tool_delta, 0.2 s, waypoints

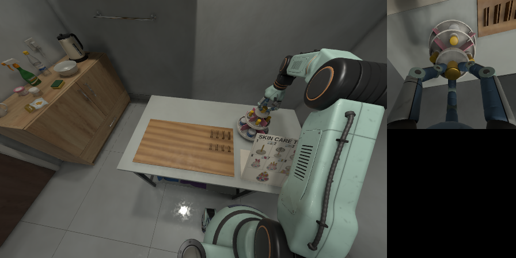R 415 551 517, 1 100 -1, -63 1 78, 25, tips 0 -19 146, 20 11 146, -16 11 146. Base. Camera 1559, 0 83 56, 100 0 0

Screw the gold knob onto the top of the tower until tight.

R500503500499500555485t500512494i482494492m515493493 B500500500
